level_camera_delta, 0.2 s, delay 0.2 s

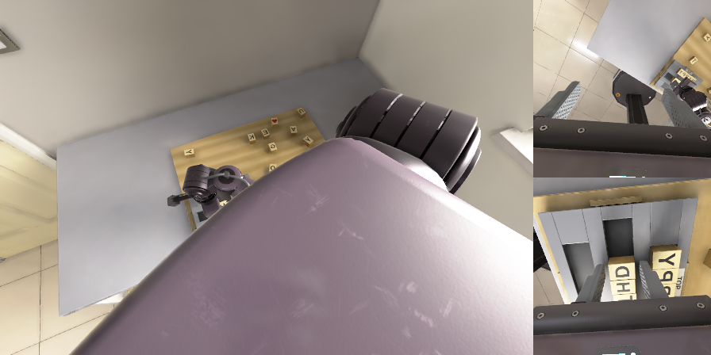R -166 716 241, 0 100 0, -39 0 92, 46. L -499 217 103, 0 100 0, 64 0 77, 110. Base. Head -50 64. Camera 759, 0 90 44, 100 0 0

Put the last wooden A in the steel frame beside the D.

R524472529500504500500 L500500500500500500500 B500500500 E501500
